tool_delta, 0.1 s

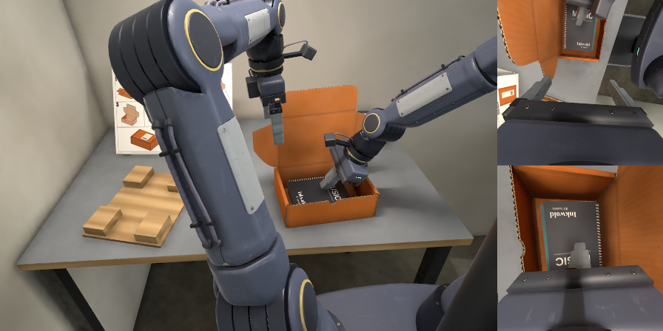R 171 540 660, -45 87 20, -11 -28 95, 0. L 33 338 629, 7 100 1, 12 0 -99, 110. Base. Camera 596, -4 58 82, 100 6 0

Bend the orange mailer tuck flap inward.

R498498505501500500501 L501457493500499500461 B500500500
